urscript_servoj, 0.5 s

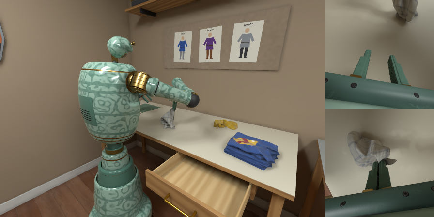R joints 68 41 -61 107 113 -115 8, 476 -163 958, 5 18 -98, 100 -2 4, 1. L joints 35 28 -13 105 109 -110 -27, 500 154 969, 18 -71 -68, -97 0 -25, 37. Torso joints 331. Base. Camera -503 -886 1320, 72 63 -29, 65 -76 -1
servoj([1.1916, 0.7077, -1.0632, 1.8613, 1.9724, -2.0130, 0.1336]) # right
rq_move(252) # right
servoj([0.6050, 0.4846, -0.2348, 1.8273, 1.8966, -1.9178, -0.4751]) # left
rq_move(170) # left
set_torso([0.331])
set_base([0.000, 0.000, 0.0000])

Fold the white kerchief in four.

servoj([1.2370, 0.7402, -0.9386, 1.9276, 2.0519, -1.9484, 0.1914]) # right
rq_move(254) # right
servoj([0.5368, 0.3724, -0.0711, 1.7308, 2.0113, -1.8682, -0.8325]) # left
rq_move(163) # left
